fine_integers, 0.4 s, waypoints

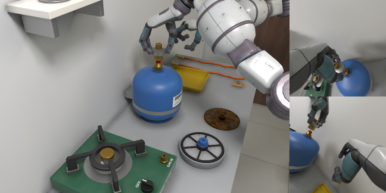R 841 -84 226, 49 20 -85, 79 32 53, 23, tips 24 28 133, 25 88 135, 8 54 93. L 879 163 306, 1 0 -100, -97 -24 -1, 47, tips 22 -24 153, 34 -91 155, 9 -91 154. Base. Camera 640 1061 700, 26 -79 -55, -95 -31 1
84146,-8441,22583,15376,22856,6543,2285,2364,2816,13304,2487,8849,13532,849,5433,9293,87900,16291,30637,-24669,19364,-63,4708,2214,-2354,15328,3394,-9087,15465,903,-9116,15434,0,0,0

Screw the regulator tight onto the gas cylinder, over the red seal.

84110,-8388,22623,15345,22884,6529,2306,2405,2734,13234,2472,8795,13456,851,5435,9306,87988,15811,29165,-24668,19357,-90,3212,2396,-5299,14619,3170,-7526,15155,868,-7650,15012,-11,7,2
